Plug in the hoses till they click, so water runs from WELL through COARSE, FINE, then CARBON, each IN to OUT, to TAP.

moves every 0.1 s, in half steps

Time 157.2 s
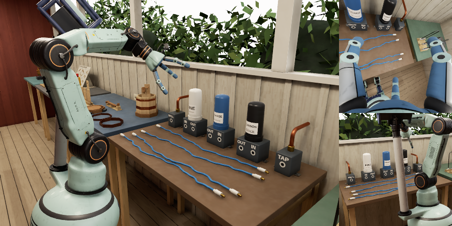C517 R505541524576565496500495400142t500418647i571541647m429541647e405510457

hold
B504503500
B514510500
B525518500
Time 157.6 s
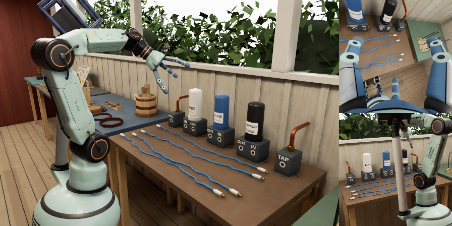C517 R506541527576565497500495400142t500418647i571541647m429541647e406510460

B532523500
B531522500
B524517500
B512508500
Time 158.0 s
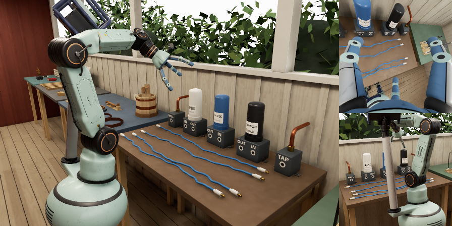C517 R511541542576565496500494400142t500418647i571541647m429541647e410510475

hold
hold
hold
hold
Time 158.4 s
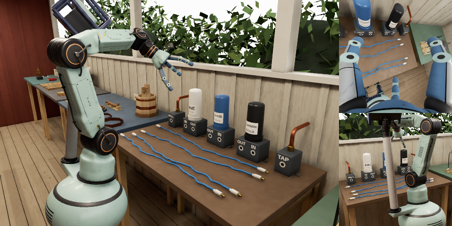C517 R510541542576565497500495400142t500418647i571541647m429541647e411510475

hold
hold
hold
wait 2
R500506500
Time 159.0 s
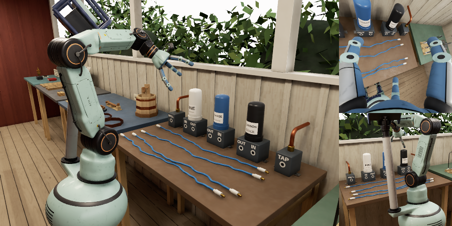C517 R511541542576565496500495400142t500418647i571541647m429541647e411510475

R500516500e500514500
R500528500e502528501
R500538500e503538499
R500544500e501538498
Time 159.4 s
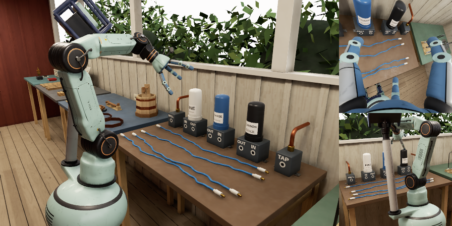C517 R511547542576565496500495400142t500418647i571541647m429541647e411515475

R500552500e501538498
R500546500e503538499
R502538501e503538499
R502540501e504540500
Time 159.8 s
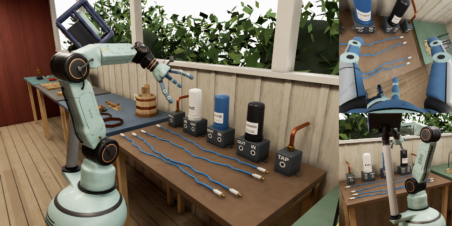C517 R511557542576565497500495400142t500418647i571541647m429541647e411523475

R500538500e505542498
R500540500e505544498
R502544501e507544499
R502542501e507546499
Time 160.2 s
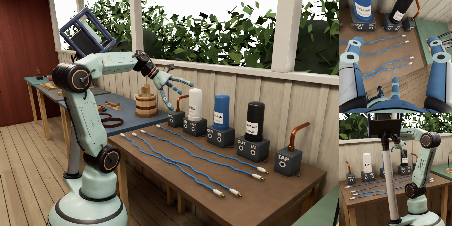C517 R511566542576565496500495400142t500418647i571541647m429541647e412532474

R500540500e508546497
R500540500e509546495
R500540500e510546496
R500538500e510546496
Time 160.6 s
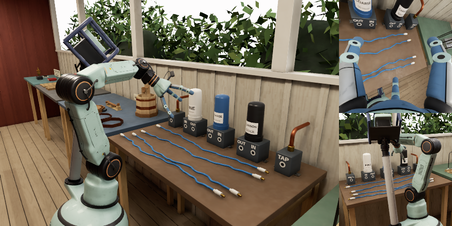C517 R511575542576565497500495400142t500418647i571541647m429541647e414542473

R500538500e511546494
R500536500e511548494
R498536499e512548492
R499536497e512546492
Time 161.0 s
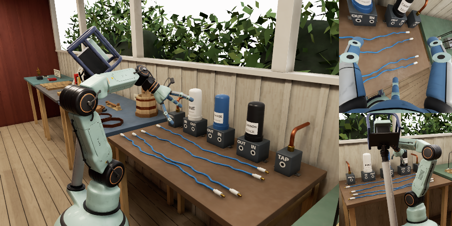C517 R511583542576565497500495400142t500418647i571541647m429541647e417552472

R498530499e512544492
R498518499e509530495
hold
hold
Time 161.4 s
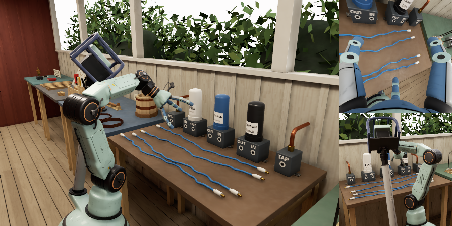C517 R511587542576565497500495400142t500418647i571541647m429541647e418559471

hold
hold
R500502500
E493500
E478500
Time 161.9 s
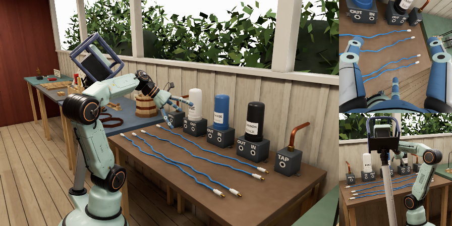C517 R511587542576565496500495400142t500418647i571541647m429541647e418559471

E466500
E468500
hold
hold
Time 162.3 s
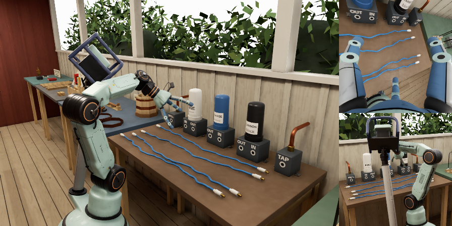C517 R511587542576565496500495400142t500418647i571541647m429541647e418559471

hold
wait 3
Rt500502500i497498500m503498500
Rt500506501i492495502m508495502
Rt500524506i474485506m526485506
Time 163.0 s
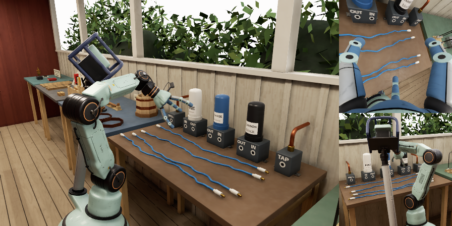C517 R511587542576565496500495400135t500423648i565537648m435537648e418559471

Rt500525505i473485505m527485505
Rt500521503i473485502m527485502
Rt500512500i473485498m527485498
Rt500510498i475485496m526485495
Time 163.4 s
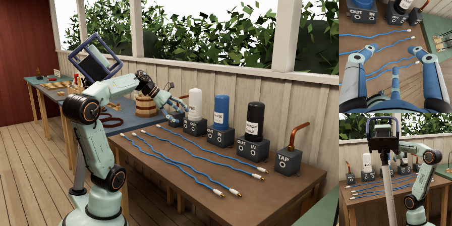C517 R511587542576565496500495400064t500449652i530518651m470518651e418559471

Rt500511497i478487495m523487495
Rt500513495i486492496m520488494
Rm517490494
hold
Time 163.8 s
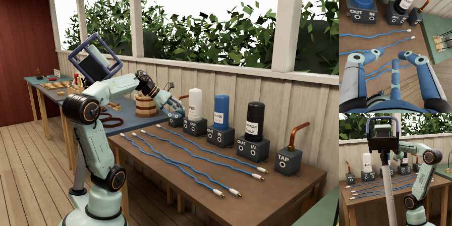C517 R511587542576565496500495400025t500463647i513508647m492505645e418559471

hold
R518510494499504502500i499499500
R540520488501506504500
R568532479502512507500
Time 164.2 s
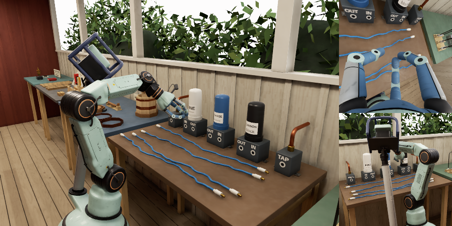C517 R515589541574567495498495400019t500464647i512507647m498501643e414557476

R591542469504516507500
R605550464504518509500
R614554462504518509500
R614556462504518509500
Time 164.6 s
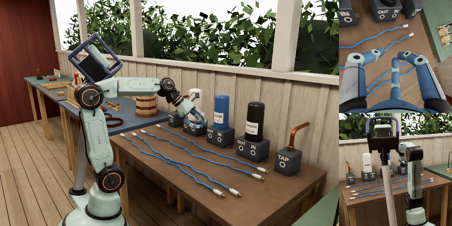C517 R539601532567573487484497401019t500464646i512507647m498501643e416553501

R614558462502520509500
R614560462502520509500
R614564462504520509500
R609564463504518509500
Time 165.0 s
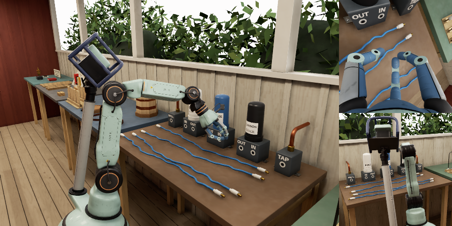C517 R563615524559578479469498405019t500464646i512507647m498501643e439554515

R609566465502518509500
R606564468502518507500
R603562470502518507500
R591554471502516507500
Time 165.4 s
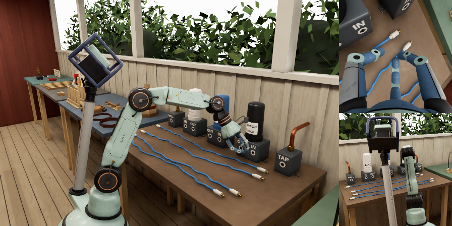C517 R585628516550583474457497410019t500464646i512507647m498501643e465562519

R577546477502514507500
R557532482501510504500
R542524489501506502500
R523512492
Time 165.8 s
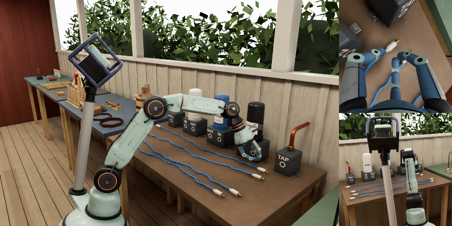C517 R596635512545585472451497413019t500464646i512507647m498501643e481572519

R512506495500502500500
R504502499
hold
hold
hold
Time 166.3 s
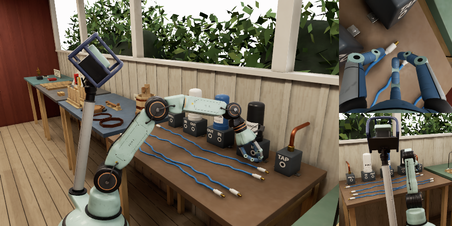C517 R597635512545585471451497413019t500464646i512507647m498501643e483573519

R502518501505498497500
R504538499510496494500
R505546497507494496500
R502546499505496497500
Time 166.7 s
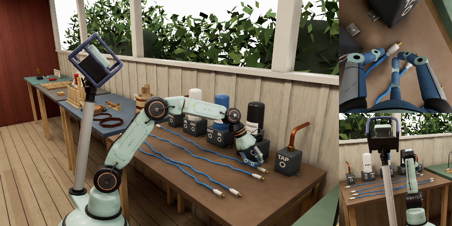C517 R598641512548585476453502412019t500464646i512507647m498501643e483573519

R500536500502502499500
R496522499500508500500
R490508497497520503500
R485502496495532505500
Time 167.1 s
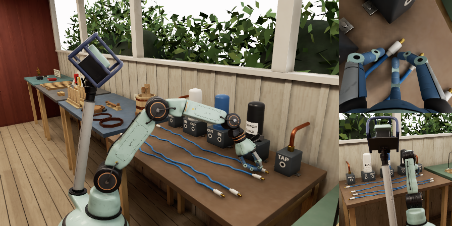C517 R597647511546585473447502415019t500464646i512507647m498501643e484574519

R483498495492540506500
R483498495492542508500
R486498496492532506500
R490500497495520503500
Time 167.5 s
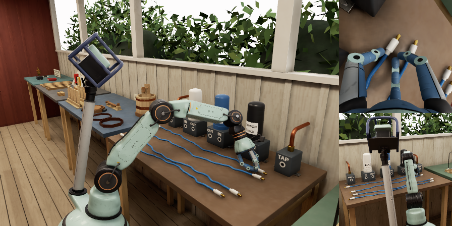C517 R593646510532585458426495433019t500464646i512507647m498501643e488578522

R494500498498512501500
hold
hold
hold
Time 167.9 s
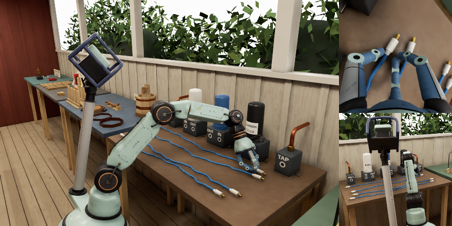C517 R592646510529584455423493437019t500464646i512507647m498501643e490579523

R502500501500504500500t500505500i495498500m498501504
R503502503500508500500
R505504503500510500500t500505500i495497500m499500503
R505504503499510502500t500505500i494497499
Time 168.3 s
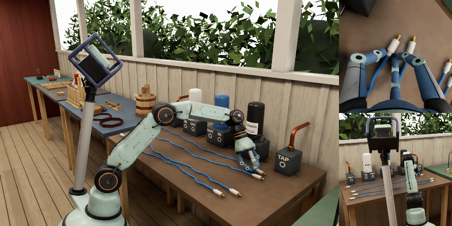C517 R593647510527584454420493441015t500469646i509505648m495502647e491581523

R505504503499510502500t500505500i495497499
R505504503500508500500t500505500
R503506503498508499500t500505500
R503508503498508499500t500505500
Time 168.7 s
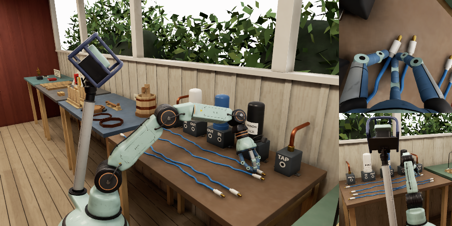C517 R594647511524584452416493446011t500474646i507504648m495501647e494584524

R503508503500506500500t500505500
Rt500501500i496498498m503500499
Rt500515493i477487484m521489485
Rt500530483i462478463m536480465
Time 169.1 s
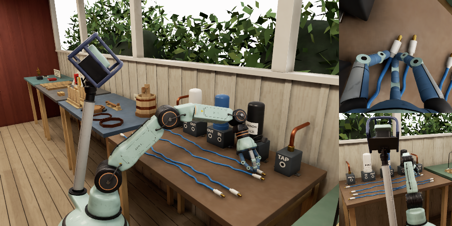C517 R594647511523584451414494449008t500477646i507504648m495502647e495585524

Rt500538473i456475445m543477446
Ri458476447
Rt500537474m543478447
Ri459477448
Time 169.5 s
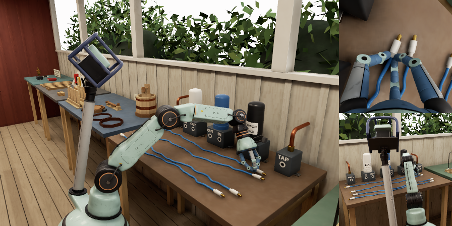C517 R594647511523584451414494449004t500479645i504501646m495499646e495585524

R500500500
R500482500499496502500
R498456499499492502500t500535477i460478452m542479452
R492420500500486500500t500530482i464480461m538481461
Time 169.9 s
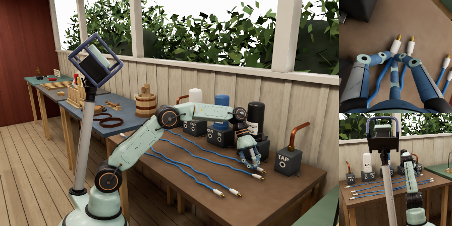C517 R594643511524584452416493446004t500479645i504501646m495499646e494584524

R483404502500478500500t500527485i467482467m535483467
R481426503500464500500
R481464501499450502500
R480490499499442502500t500531481i463480460m538481460
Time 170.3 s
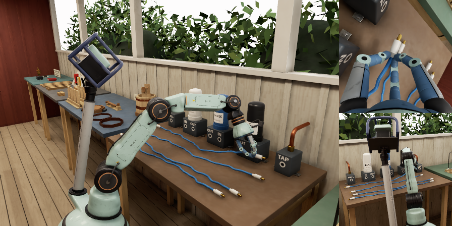C517 R591628512535584459432492427004t500479646i504501646m495499646e484574521

R479494501500440500500t500534478i461478454m541480454
R477496502500442500500t500537474i459477447m543479447
R477500502500442500500
R477502500502440501500i459477448
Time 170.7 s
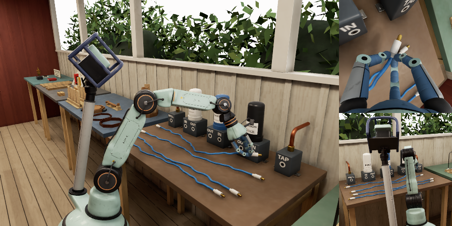C517 R587628512548584475465492407004t500479645i504501646m495499646e470564518

R475502500501440502500
R475502501499440502500
R477502502500440500500
R479504503500440500500
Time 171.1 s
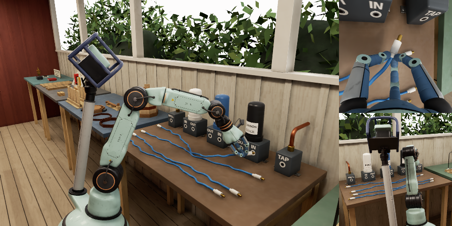C517 R581628513554584501513492401004t500479645i504501646m495499646e462560516

R482506504499440502500t500533478i461478454m541480454
R486510505499444502500t500530482i464480461m538481461
R494516509500448500500t500528483i465481464m537482464
R511534520500462500500
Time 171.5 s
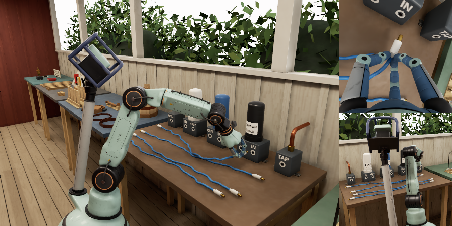C517 R578630515549584522552492415004t500479645i504501646m495499646e463560514

R530548529499478502500m537482463
R535540530499488502500t500532480i462479458m540481457
R529516524t500535476i460477451m542479450
R517502515t500536474i459477447m543479447
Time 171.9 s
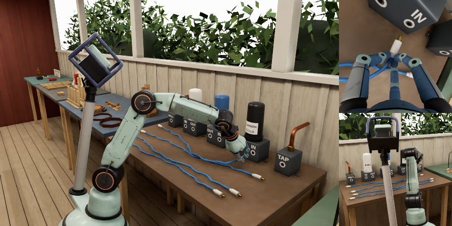C517 R585638521546585527560492421004t500479645i504501646m495499646e472564513

R510500509i459477448
hold
Rt500536475
hold
hold
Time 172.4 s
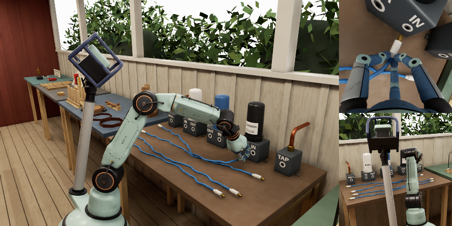C517 R586638522546585527560492421004t500479645i503501646m495499646e473565513

R514496504
R527494509
R529496514
R524498517
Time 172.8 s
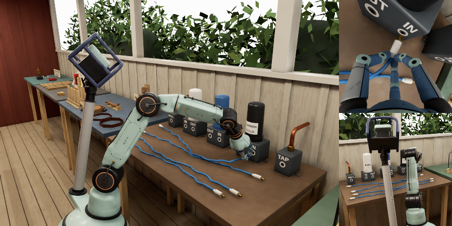C517 R590637524546585527560492421004t500479645i503501646m495499646e476567513

R523500516
R523500516
R526498519
R525500521
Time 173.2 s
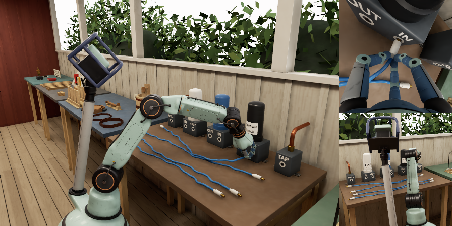C517 R594637526545585526561492421004t500479645i503501646m495499646e480570514

R523502521
hold
hold
Ri460477449
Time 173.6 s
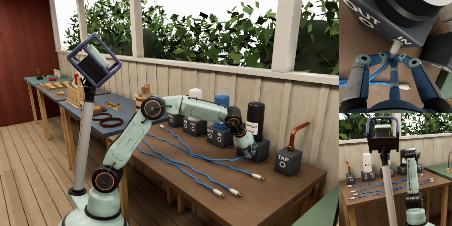C517 R595637527545585527561492421004t500479645i502502646m495499646e481570514

R516502510
R512502507
R505502503
R502502501
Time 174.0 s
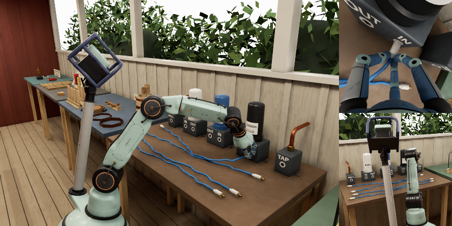C517 R594637527545585527561492421004t500479645i503502646m495499646e480570514

R499502498
R499502498
hold
Rt500533478i462479455m541480454
Rt500536475i460477449m543479448
Rt500520488i470483469m534485467
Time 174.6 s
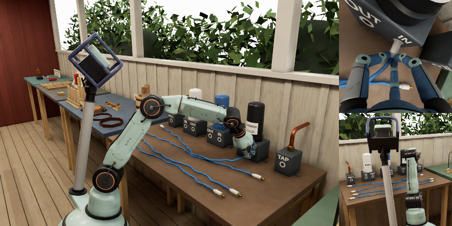C517 R594637527546585527561492421004t500479645i503501646m495499646e480569514

Rt500486499i501502498m503503497
Rt500480498i509506501
Rt500480497
Rt500488500m503502498
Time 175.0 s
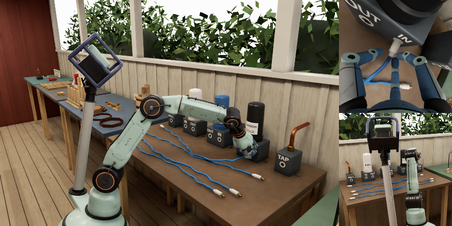C517 R594637527546585527560492421022t500459643i511506647m497501644e480569514

Rt500501502
Rt500506503
hold
Rt500503502
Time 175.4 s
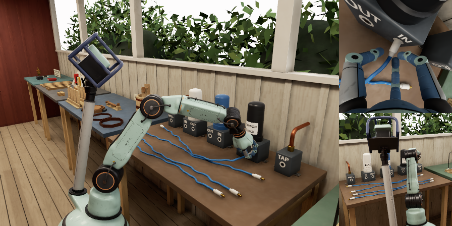C517 R594637527546585527561492421020t500463646i512507647m498501643e479569514

hold
hold
hold
hold
R493480494500498500500
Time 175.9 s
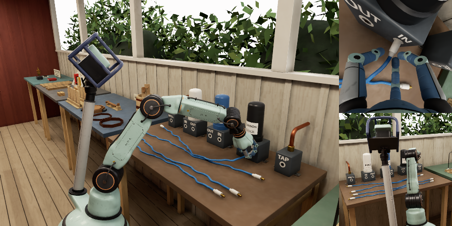C517 R594637527546585527561492421019t500464647i512507647m498501643e479569514

R482458489500494500500
R459438497499486502500
R438432514499480502500
R420450545498474499500
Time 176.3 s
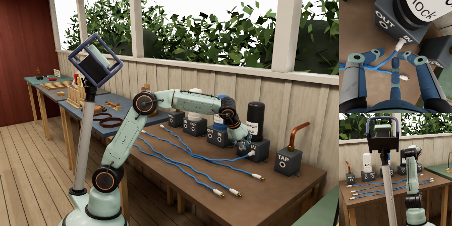C517 R586625527543585531568492427019t500464647i512507647m498501643e472565513

R406474572498470501500
R402488588499468502500
R402492588499468502500
R402492588499470502500
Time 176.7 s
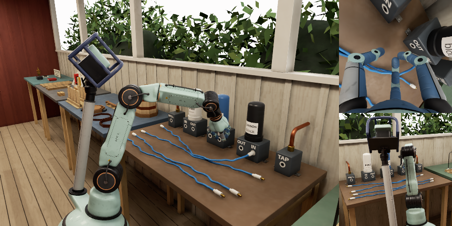C517 R563621546534585539584491446019t500464647i512507647m498501643e457558516

R404492588499470504500
R408494589499468504500
R407496593499466502500
R410498596501468502500
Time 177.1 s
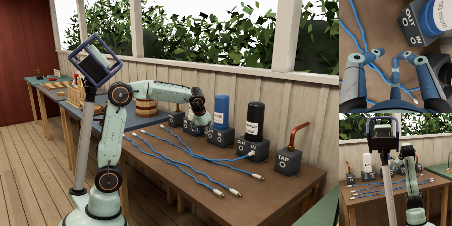C517 R542620566524586545594491467019t500464647i512507647m498501643e445555516

R413500601501468502500
R419502602499468502500
R422504605499470502500
R425506610501470502500
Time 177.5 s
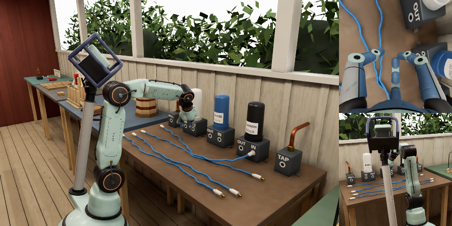C517 R524620588512587548599492489019t500464647i512507647m498501643e442555514

R431508612501472502500
R436512615502472501500
R441516621504474501500
R444518622503474503500
